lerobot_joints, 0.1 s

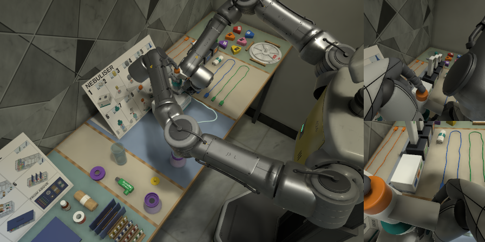R joints 94 50 -120 99 -115 61 24, 627 -272 928, 62 19 -76, -26 -86 -43, 0, tips 18 38 121, 19 61 122, 7 49 67, -11 47 60. L joints 81 7 -60 51 115 -58 -5, 640 -244 1068, -54 -32 -78, -46 89 -5, 38, tips 13 -13 134, 17 -88 135, 7 -47 80, -11 -44 72. Torso joints 802. Base. Camera 331 572 1915, 19 -56 -81, -94 -35 2
{"right_j1.pos": 93.5, "right_j2.pos": 50.4, "right_j3.pos": -120.1, "right_j4.pos": 99.1, "right_j5.pos": -114.7, "right_j6.pos": 60.7, "right_j7.pos": 23.9, "right_grip.pos": 0, "right_thumb_x.pos": 17.8, "right_thumb_y.pos": 38.4, "right_thumb_z.pos": 121.1, "right_index_x.pos": 19.2, "right_index_y.pos": 61.0, "right_index_z.pos": 121.8, "right_middle_x.pos": 7.1, "right_middle_y.pos": 48.7, "right_middle_z.pos": 67.4, "right_ring_x.pos": -11.0, "right_ring_y.pos": 46.9, "right_ring_z.pos": 59.9, "left_j1.pos": 81.5, "left_j2.pos": 7.1, "left_j3.pos": -60.0, "left_j4.pos": 50.9, "left_j5.pos": 114.6, "left_j6.pos": -58.1, "left_j7.pos": -5.0, "left_grip.pos": 37, "left_thumb_x.pos": 12.5, "left_thumb_y.pos": -13.4, "left_thumb_z.pos": 133.8, "left_index_x.pos": 16.9, "left_index_y.pos": -88.3, "left_index_z.pos": 135.5, "left_middle_x.pos": 6.6, "left_middle_y.pos": -46.9, "left_middle_z.pos": 80.1, "left_ring_x.pos": -10.7, "left_ring_y.pos": -43.7, "left_ring_z.pos": 71.6, "t1.pos": 802.4, "forward.pos": 0.0, "left.pos": 0.0, "turn_left.pos": 0.0}

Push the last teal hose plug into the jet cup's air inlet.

{"right_j1.pos": 93.2, "right_j2.pos": 50.1, "right_j3.pos": -119.9, "right_j4.pos": 96.7, "right_j5.pos": -113.8, "right_j6.pos": 59.9, "right_j7.pos": 21.7, "right_grip.pos": 0, "right_thumb_x.pos": 21.8, "right_thumb_y.pos": 70.4, "right_thumb_z.pos": 105.1, "right_index_x.pos": 25.6, "right_index_y.pos": 32.9, "right_index_z.pos": 102.3, "right_middle_x.pos": 7.1, "right_middle_y.pos": 48.3, "right_middle_z.pos": 67.9, "right_ring_x.pos": -11.0, "right_ring_y.pos": 46.1, "right_ring_z.pos": 59.9, "left_j1.pos": 81.5, "left_j2.pos": 5.3, "left_j3.pos": -60.5, "left_j4.pos": 47.5, "left_j5.pos": 114.3, "left_j6.pos": -60.0, "left_j7.pos": -5.7, "left_grip.pos": 34, "left_thumb_x.pos": 12.8, "left_thumb_y.pos": -13.4, "left_thumb_z.pos": 133.8, "left_index_x.pos": 13.2, "left_index_y.pos": -83.4, "left_index_z.pos": 135.4, "left_middle_x.pos": 6.8, "left_middle_y.pos": -47.0, "left_middle_z.pos": 80.6, "left_ring_x.pos": -10.6, "left_ring_y.pos": -43.7, "left_ring_z.pos": 72.1, "t1.pos": 801.4, "forward.pos": -0.1, "left.pos": 0.1, "turn_left.pos": 0.0}
